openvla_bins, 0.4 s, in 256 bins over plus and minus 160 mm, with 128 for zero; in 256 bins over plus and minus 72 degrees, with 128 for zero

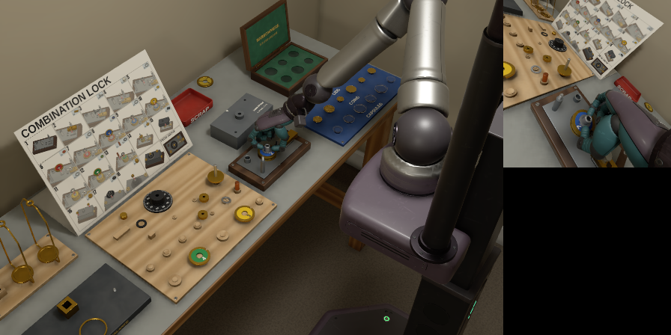R 42 -46 1781, -5 78 62, -98 -16 12, 11, tips 18 29 107, 18 64 108, 7 45 64, -10 42 57, -22 42 52. Base. Camera 1272, 0 -70 -71

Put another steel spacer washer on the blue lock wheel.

128 128 128 128 128 128 45 128 124 129 128 134 129 128 128 130 128 127 129 128 127 129 128 128 128
